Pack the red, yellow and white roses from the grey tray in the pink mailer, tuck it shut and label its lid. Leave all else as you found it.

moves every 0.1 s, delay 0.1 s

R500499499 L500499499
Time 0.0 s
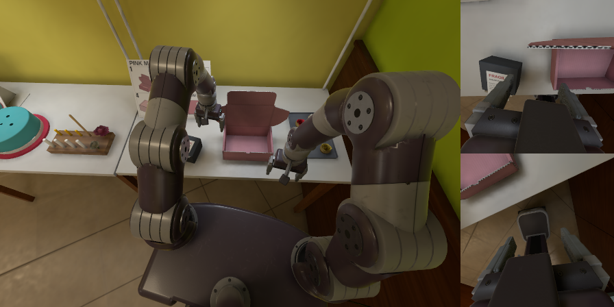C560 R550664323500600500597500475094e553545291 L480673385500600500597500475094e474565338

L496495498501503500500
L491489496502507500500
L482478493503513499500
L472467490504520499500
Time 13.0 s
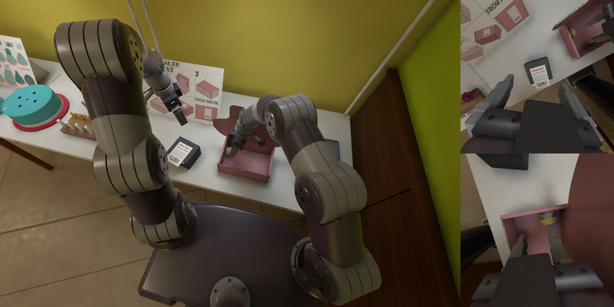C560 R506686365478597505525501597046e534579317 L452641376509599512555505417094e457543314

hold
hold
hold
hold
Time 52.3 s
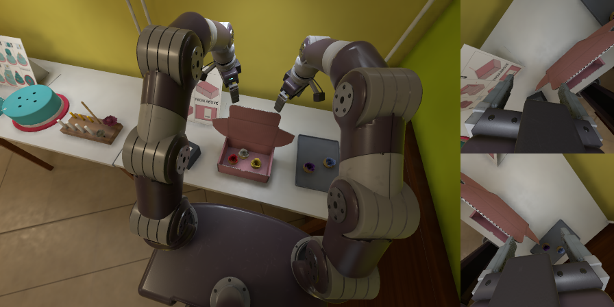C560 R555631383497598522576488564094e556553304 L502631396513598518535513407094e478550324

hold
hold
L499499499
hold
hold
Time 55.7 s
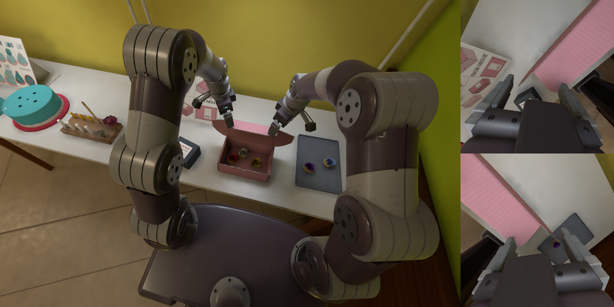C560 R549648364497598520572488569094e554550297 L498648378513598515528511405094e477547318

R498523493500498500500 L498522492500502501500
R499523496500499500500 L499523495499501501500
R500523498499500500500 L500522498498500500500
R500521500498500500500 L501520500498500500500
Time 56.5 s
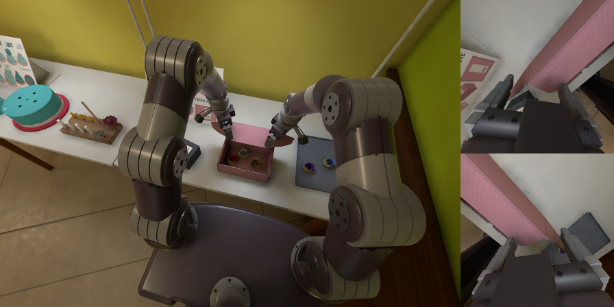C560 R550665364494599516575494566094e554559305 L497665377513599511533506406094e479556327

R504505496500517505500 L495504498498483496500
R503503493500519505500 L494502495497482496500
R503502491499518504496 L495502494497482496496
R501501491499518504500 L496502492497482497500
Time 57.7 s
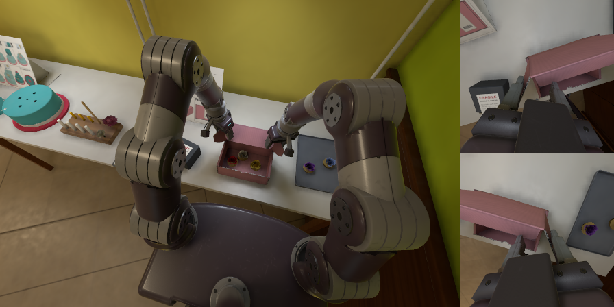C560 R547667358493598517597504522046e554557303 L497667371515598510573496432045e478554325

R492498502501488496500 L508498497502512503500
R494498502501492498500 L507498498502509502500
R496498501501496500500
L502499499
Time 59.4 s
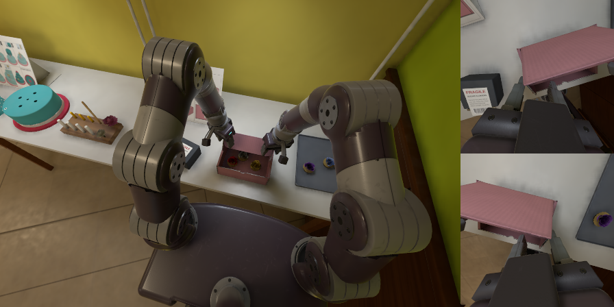C560 R542671350488598513598510516047e552558303 L497671361517598506576491436047e479555324

R493515488498499504500 L501516485496501498500
R493516489499496503500 L501516486497504498500
R494516490499494502500 L501516486497506498500
R494515491499493502500 L501515487498506499500
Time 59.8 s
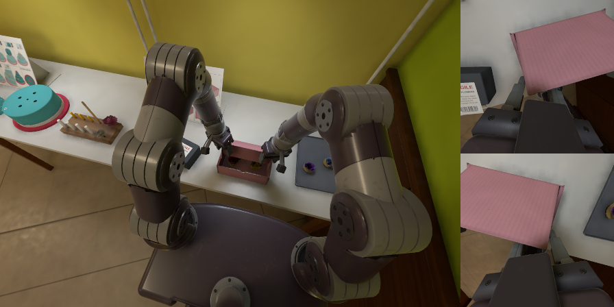C560 R540678344486598510598513516048e551561304 L496677355518598502576488436047e479559326

R494514493499492502500 L502514489498508499500
R495513495500491502500 L502513491499510499500
R496512495500488502500 L502513492499513498507
R496511496501485502500 L502512493499515498500
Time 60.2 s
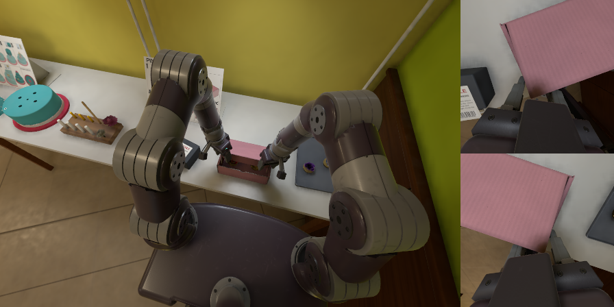C560 R540684341486599508596512526049e551566306 L495683352517599501569489429048e479563327

R497510497501482502500 L502512494499517498500
R496509498501481502500 L503510494500518498500
R495507499502483502500 L504508494500515497500
R495504500502487502500 L505505495499510497500
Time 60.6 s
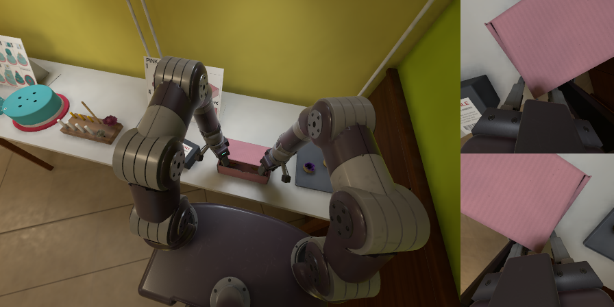C560 R540688338485599506589511544049e552569306 L494688351516599498556490418049e479566328

R495503501501491503500 L506504496498507497500
hold
R494500503 L507501496
hold
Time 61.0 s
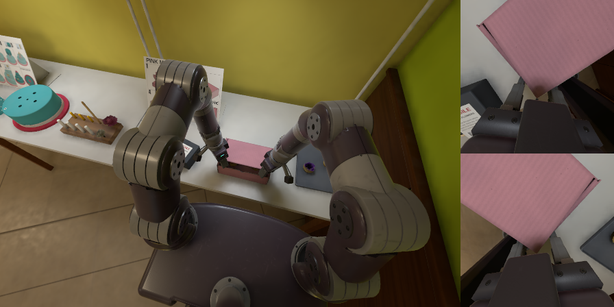C560 R541690338485599505585510552048e552570306 L493689350516599497550490414048e478567329

hold
hold
R497499502 L503500498
R500499501 L500500499
R501498500 L499499499499503498500
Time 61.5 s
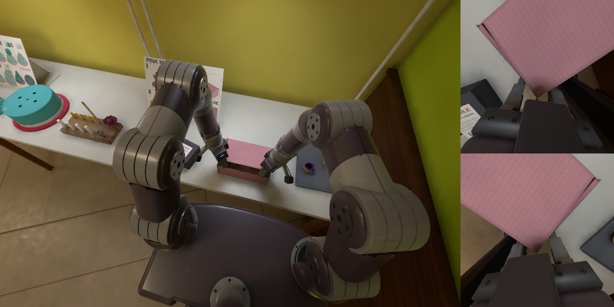C560 R541691338484599505584511553047e553571305 L493690350517599497549489414047e477568329

R501499500 L499500499
R501499500 L499500499
hold
hold
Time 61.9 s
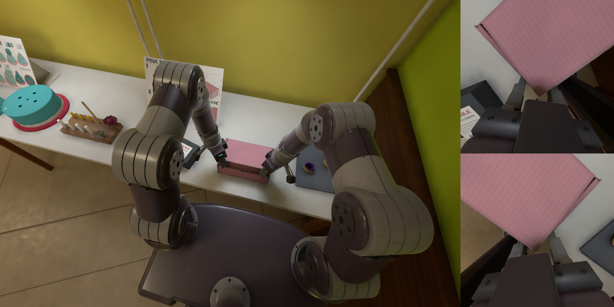C560 R542690338482598505583512554046e553571305 L492690350518598496548488413046e477568329

hold
hold
R504492499500500500514 L497492500500500500514
R507481498 L494483501
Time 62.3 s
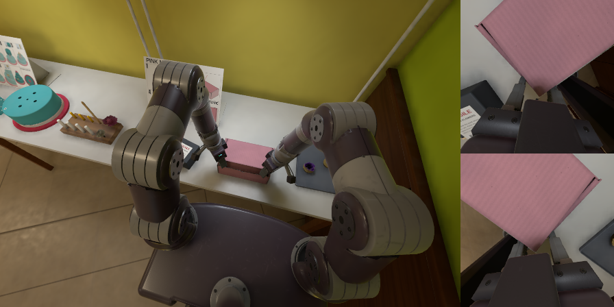C560 R542690338482598505583512554046e554570305 L492689350518598496548488413045e476567328

R505465498 L495467501
R502451498 L497453499
R499444499 L497445499
R496448501500500499500 L493448501501500501490
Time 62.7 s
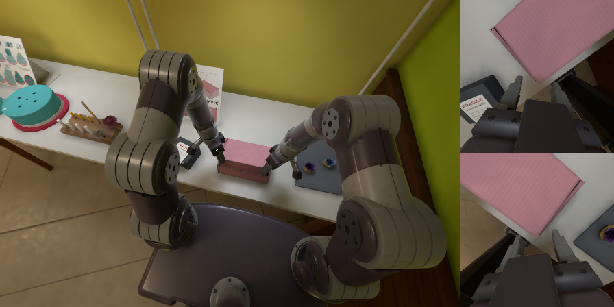C560 R544674338482598506583512554060e555556296 L490674350518598496548488413060e473553320

R483467510500503495500 L477460507503498502500
R469488519500505492460 L460475512505496504500
R461502525501506490460 L449485516507495505500
R461507524501506491460 L447490516507495505500
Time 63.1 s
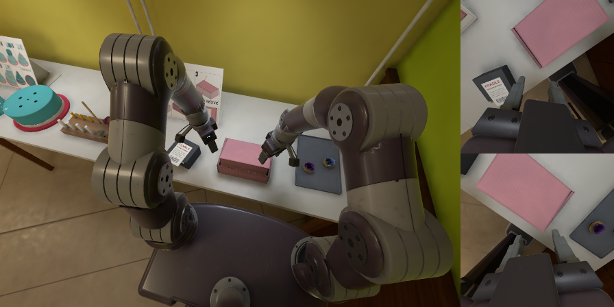C560 R535662344491599507586504550036e546553297 L478659355515599503551495414050e466545312

R466508520502505492479 L454492513507496505500
R473506515502504494500 L465493509506497505500
R485503507501503497500 L481496503
R495501502501501499500
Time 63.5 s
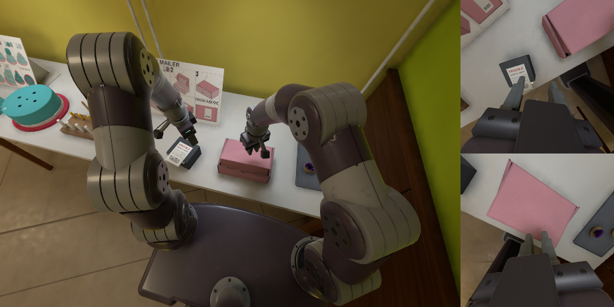C560 R523665351502600509590494544020e538558300 L462656359509599512555505417050e462544310

hold
hold
L500499499
hold
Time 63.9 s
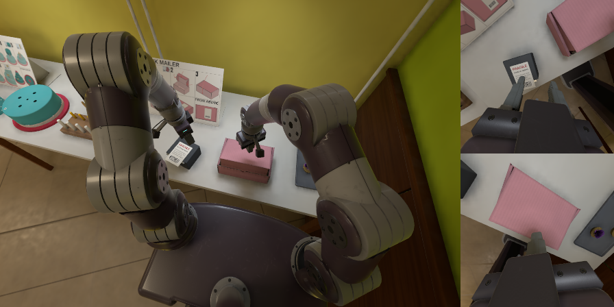C560 R521666352503600509590493543000e537559301 L460656359508599512556506417050e461544310

L500499499
hold
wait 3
L502499499
hold
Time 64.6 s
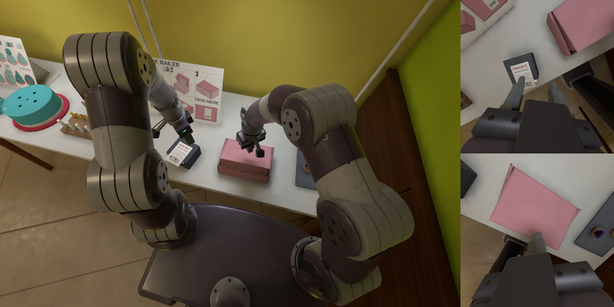C560 R521666352503600509590493543000e537559301 L460656359508599512556506417050e461544310

hold
hold
R501506498
R501514497
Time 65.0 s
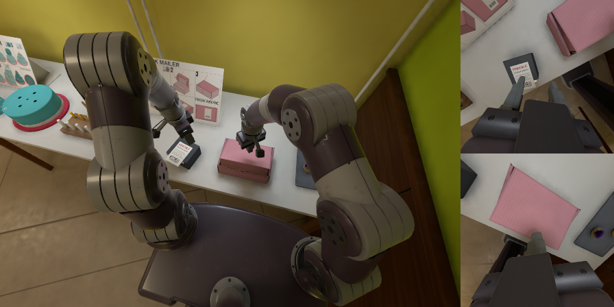C560 R521667352503600509590493543000e537560301 L460656360508599512556506417050e461544310

R500525497499500501500
R500533496
R500534494500499501500
R499530493
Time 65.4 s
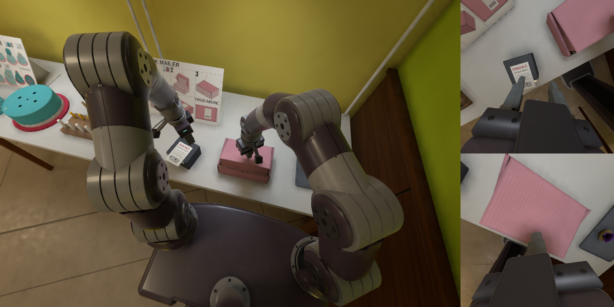C560 R521678351503600508590494543000e535565305 L460656359508599512556506417050e461544310

R499525493
R500523493
R500519495
R500516496
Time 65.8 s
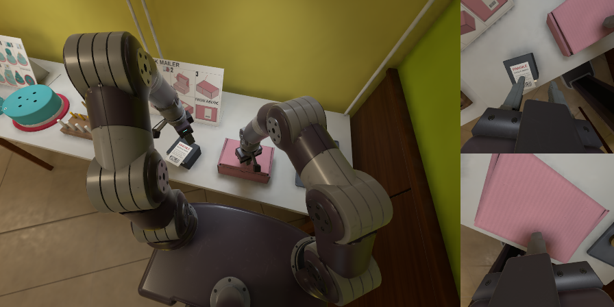C560 R521689349502600508590494544000e533572308 L460656359508599512556506417050e461544310

R500512497
R501509498
hold
R501501499
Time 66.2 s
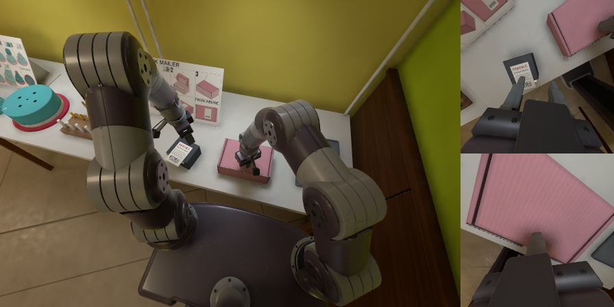C560 R521693348502600508590494544000e532576310 L460656359508599512556506417050e461544310

hold
hold
R501489499
R501477499
R504472499500499500500
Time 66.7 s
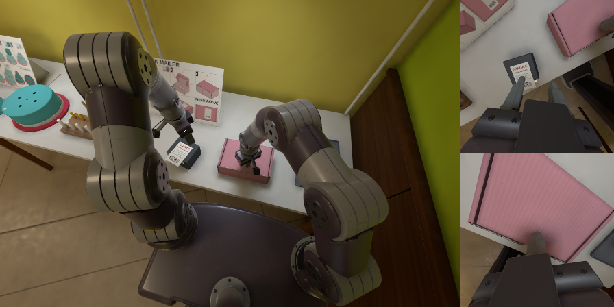C560 R521689348502600509590495544000e533573308 L460656359508599512556506417050e461544310

R511475499500496501500
R528482499499490502500
R544489500499484503500
R553494501500481503500 L501499499
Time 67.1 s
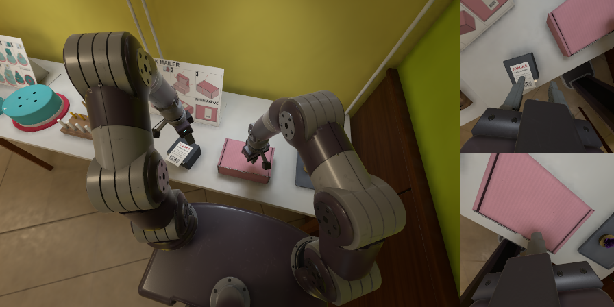C560 R532681348498600508583497556000e542566307 L461656360508599512556506417050e461544310

R554496501500480503500
R554496500499479503500
R553496499499480503500
R545497499500483502500
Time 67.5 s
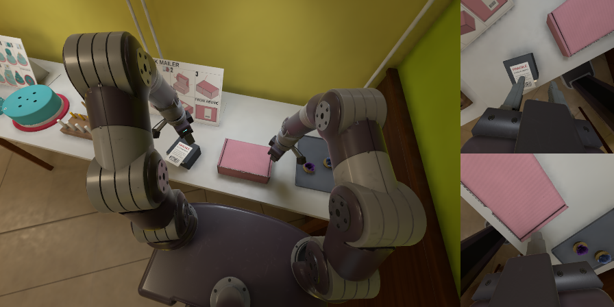C560 R554680349490599505562502578000e558565307 L460656359508599512556506417050e461544310

R535498500500487501500
R520499500500493500500
hold
hold
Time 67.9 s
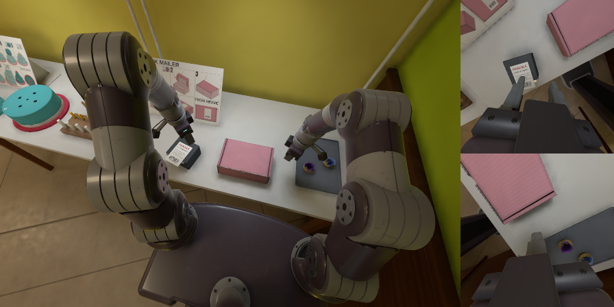C560 R563679349488599504552503585000e564565307 L460656359508599512556506417050e460544310

hold
hold
hold
L496501498500501501500
L484507497501503504500
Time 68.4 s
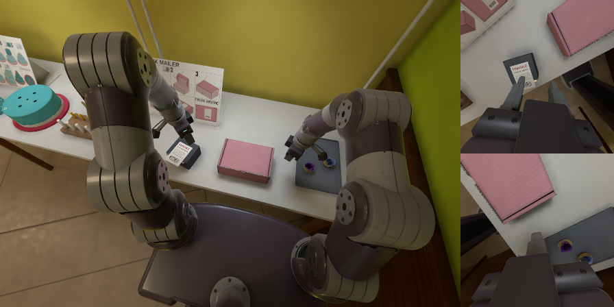C560 R563679349489599504552502585000e564565307 L460656359508599512556506417050e461544310

L468515495503506508500
L454522492504510511500
L445527490505514513500
L441530490506518514500
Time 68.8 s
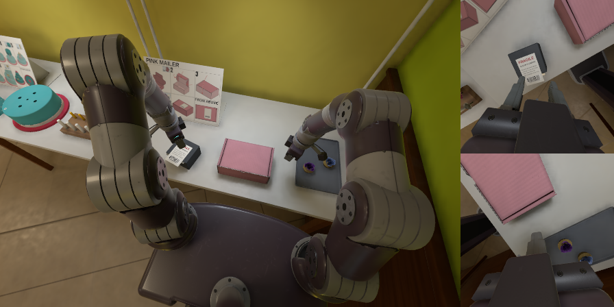C560 R563679349489599504552502585000e564565307 L448662358499599515547514413050e456547312

L442531492508523513500
L448531495511526510500e458525511
L456531497514529506500e451530503
L470529496518530502500
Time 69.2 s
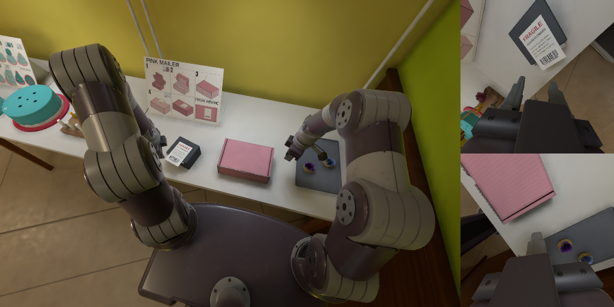C560 R563679349489599504553502585000e564565307 L423678354491595531509532406050e436559318

L488525493520529497500
L503518490523526493500
L514510487525523490500
Re500500499 L521501484525519488500e454537477
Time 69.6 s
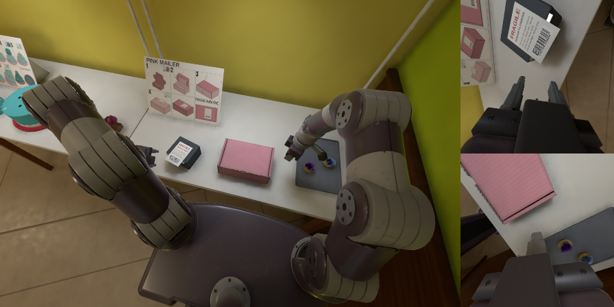C560 R563679349489599504553502585000e565565307 L419687352510584554479554419050e420570315

L523494483524515488500e461534476
L522490483522512489500e469530475
L518489486518509490500e477525479
L512490490513505493500
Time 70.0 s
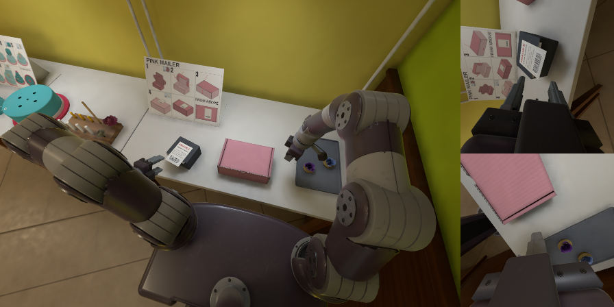C560 R564679349489599504553502585000e565566307 L428686345539556574474583451050e402586303

L507494494507502496500
hold
hold
L501499499
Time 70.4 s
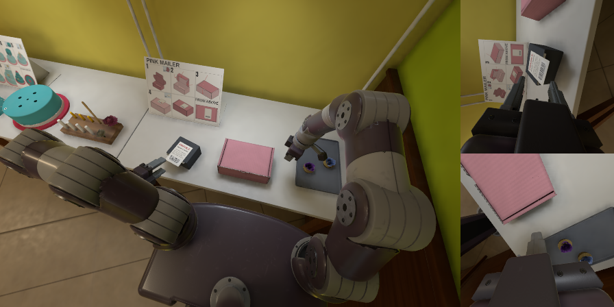C560 R564679349489599504553502585000e565566307 L430684344543547577477588459050e400589301

hold
L502501500
L505507504
L508513509
L511519514
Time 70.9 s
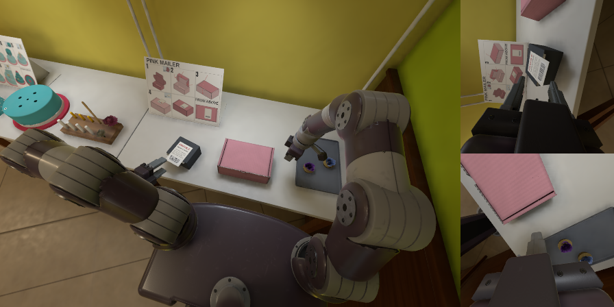C560 R563679349489599504553502585000e564566307 L432687345544547577477588459050e401592304

L512518516501500500500
L511511515
L510505514
L509501512500500501500
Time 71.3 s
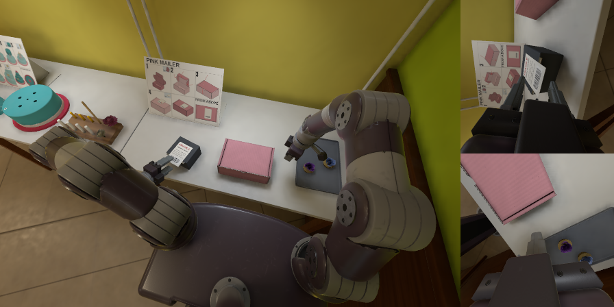C560 R563680349489599504553502585000e565566306 L436693351544546577477589460050e403598310

L507499509
hold
hold
hold
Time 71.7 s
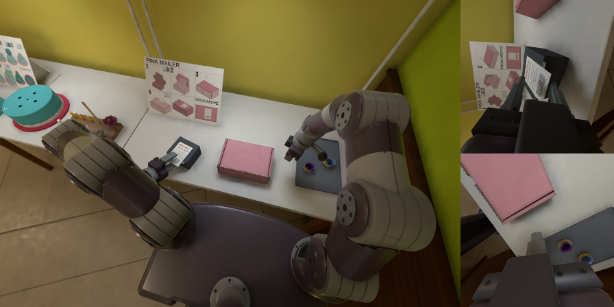C560 R563680349489599504553502585000e564566306 L438693355544547577477588460050e406598315

L500499499500500500460
L501499499500500500460
L501499499500500500467
hold
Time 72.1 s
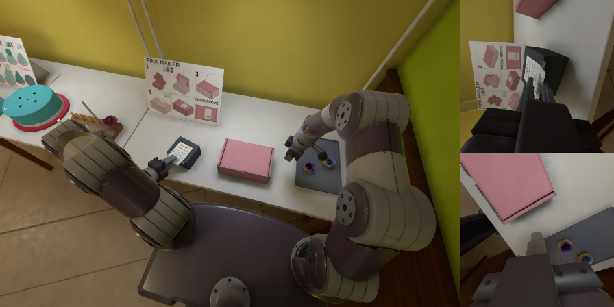C560 R563680349489599504552502585000e564566307 L438693355544547577477588459000e406598315

hold
hold
hold
hold
L499493497
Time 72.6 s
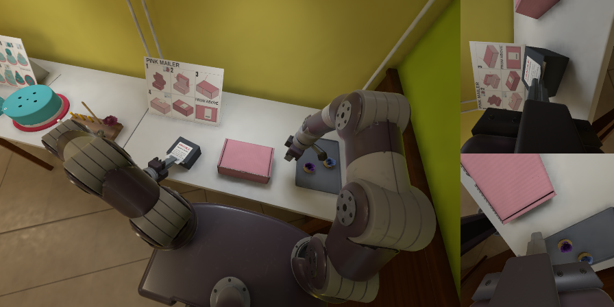C560 R563680349489599504553502585000e564566307 L438693355544547577477588459000e406598315

L498486494
L497479493
L498474494
L499465496
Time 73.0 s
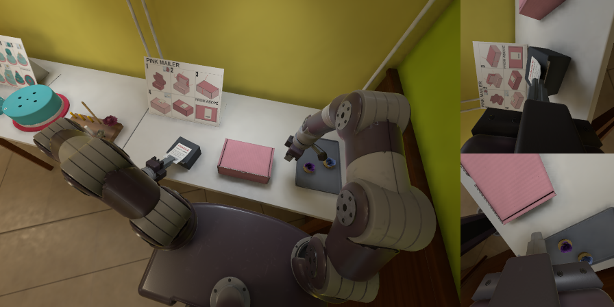C560 R563679349489599504553502585000e564566306 L437689354544547577477588459000e406593312

L502457498
L512457499500499500500
L525462500499498500500
L539475501497497501500
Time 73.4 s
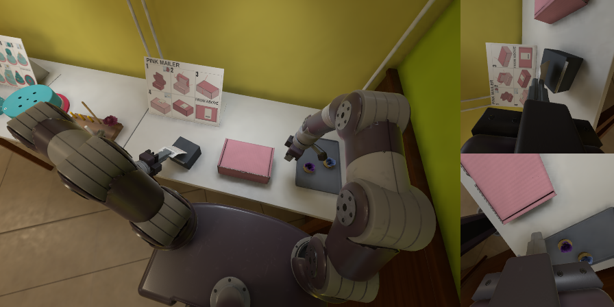C560 R564680349489599504553502585000e565566307 L440671353542548577477588458000e414572310

L550489502496497501500
L554497501496496501500
L554500501496496502500e555499534
L555501500496496502500e568499534
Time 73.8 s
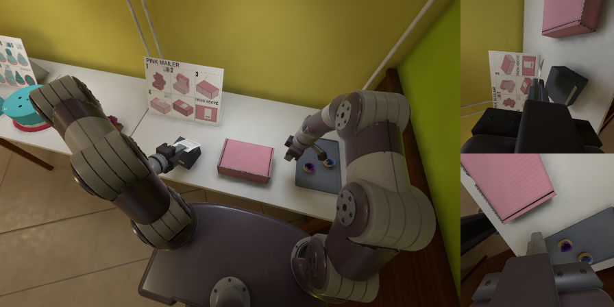C560 R563680349489599504553502585000e564566307 L460666354537553576478585452000e434568322

L555501499496496502500e580498528
Re500500499 L554500499496495502500e589495515
L554499500496495502500
L554500500496496502500
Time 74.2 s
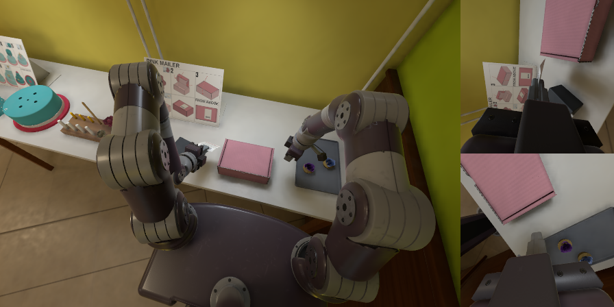C560 R563680349489599504553502585000e564567306 L482668355530559575479581445000e470567328

L554500501496496502500
L553499501496495502500
L553499500496495502500
L553500500496496502500
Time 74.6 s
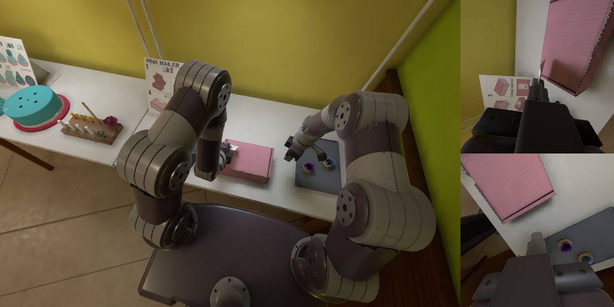C560 R563680349489599504553502585000e564566307 L505668356523564573481577439000e498562317

L550500500496496502500
L539499500496497501500
L525499499
L511499499499500500500
